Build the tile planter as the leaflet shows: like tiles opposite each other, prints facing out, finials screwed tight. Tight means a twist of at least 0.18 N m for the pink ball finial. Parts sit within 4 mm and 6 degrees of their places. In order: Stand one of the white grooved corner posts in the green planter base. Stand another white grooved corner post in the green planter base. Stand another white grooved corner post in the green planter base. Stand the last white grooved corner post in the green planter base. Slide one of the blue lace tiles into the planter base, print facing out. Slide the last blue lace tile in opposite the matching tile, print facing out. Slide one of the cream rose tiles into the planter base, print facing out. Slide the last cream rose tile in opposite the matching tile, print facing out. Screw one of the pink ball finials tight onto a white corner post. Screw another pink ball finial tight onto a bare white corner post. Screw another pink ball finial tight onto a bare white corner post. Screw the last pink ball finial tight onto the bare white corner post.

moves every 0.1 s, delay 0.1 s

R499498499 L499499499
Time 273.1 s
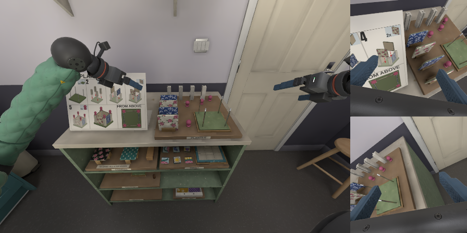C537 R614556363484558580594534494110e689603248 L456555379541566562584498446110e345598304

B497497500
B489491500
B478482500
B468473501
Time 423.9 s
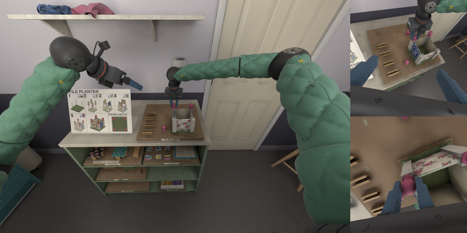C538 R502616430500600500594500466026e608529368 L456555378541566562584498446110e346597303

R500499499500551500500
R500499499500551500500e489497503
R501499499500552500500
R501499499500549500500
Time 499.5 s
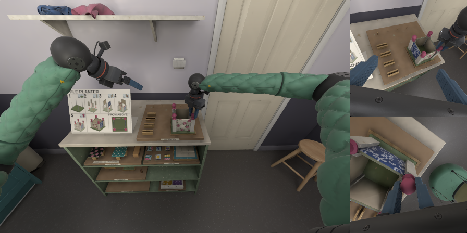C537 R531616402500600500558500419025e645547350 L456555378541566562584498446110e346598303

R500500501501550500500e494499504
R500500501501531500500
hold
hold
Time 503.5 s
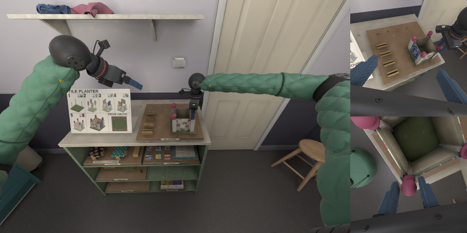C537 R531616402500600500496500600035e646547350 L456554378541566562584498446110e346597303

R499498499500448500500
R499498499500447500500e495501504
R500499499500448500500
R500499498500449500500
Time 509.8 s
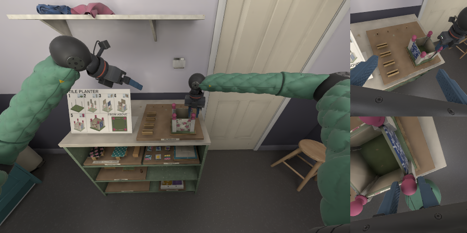C537 R531616402500600500600500501035e646547350 L456555378541566562584498446110e346597303

R500498499501448500500
R500498499501449500500
R499499498500447500500e495502504
R499498499500447499500
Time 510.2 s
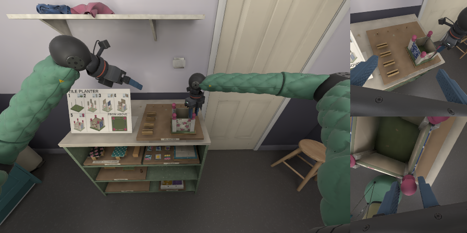C537 R531616402500600500561500579035e646546350 L456554378541566562584498446110e346597303

R499498499500448499500
R500499499500447500500
R500498499500448500500e497502503
R500498498500448500500
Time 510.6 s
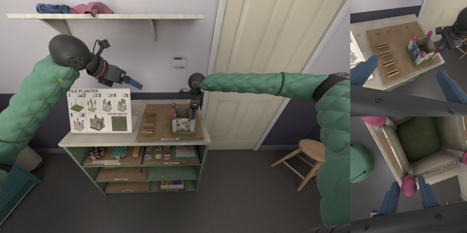C537 R531615402500600500496500600035e646547350 L456554378541566562584498446110e346597303

R499498498500447500500
R500499499500448500500e495503504
R500498500500448500500
R499498499500448500500
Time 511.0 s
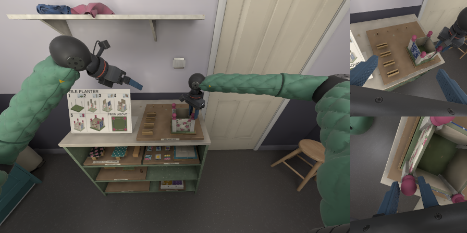C537 R531616402500600500426500567035e646548350 L456555378541566562584498446110e346597303

R499499498500448500500e495502504
R500499499501448500500
R500498499501447500500
R499498498500458499500e494502505
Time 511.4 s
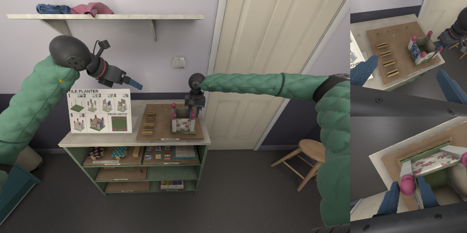C537 R531616402499600500400499494035e646548349 L456554378541566562584498446110e346597303

R499498498500478499500
hold
R500499499
hold
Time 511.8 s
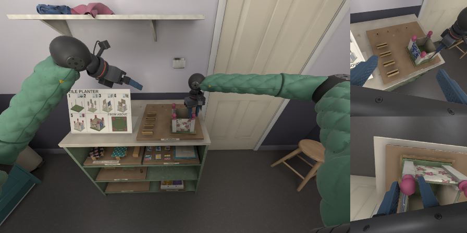C537 R531616402500600500406500465035e646548350 L456555378541566562584498446110e346597303

hold
R499498499500500500465
hold
hold
hold
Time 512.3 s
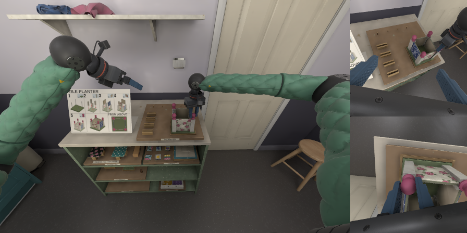C537 R531616402500600500406500465026e646548350 L456555378541566562584498446110e346597303

R499499499500502500500
R499499499500521500500
R499499499500542500500e497501503
R499499499500552500500
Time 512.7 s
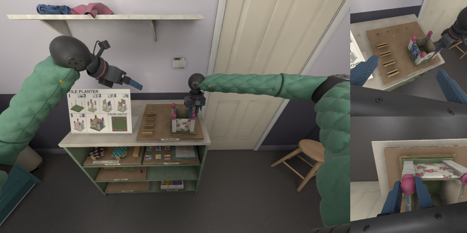C537 R531616402500600500400500496026e646548350 L456555378541566562584498446110e346597303

R499499499500553500500e497501503
R499499499500554500500
R499499499500554500500e497501503
R499499499501555500500
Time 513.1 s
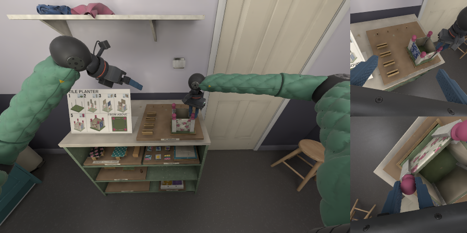C537 R531616402500600500429500571026e646548350 L456555378541566562584498446110e346597303

R499498499501554500500e494499504
R499498499500553500500
R499498499500554501500
R499498499501553501500e496500503
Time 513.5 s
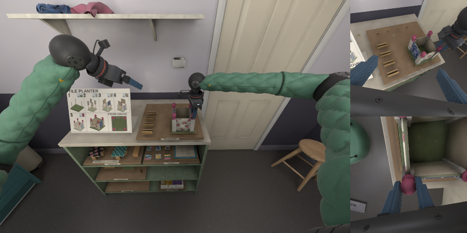C537 R531615402500600500504500600026e646547350 L456554378541566562584498446110e346597304

R499498499501553500500
R499498499500553500500
R499498500500554500500
R499498500500555500500e493499505
